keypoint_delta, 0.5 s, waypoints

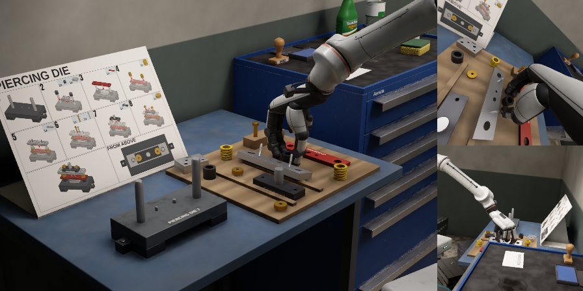R 158 608 1439, 1 100 0, -51 1 86, 38, tips 21 37 177, 33 96 178, 9 96 178, -14 57 94, -31 56 85. Base. Camera 645, 0 38 93, 100 1 0

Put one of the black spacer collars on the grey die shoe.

R501500499493500512505499492t500506500i500494500m500494500r500500499l501500500 B500500500
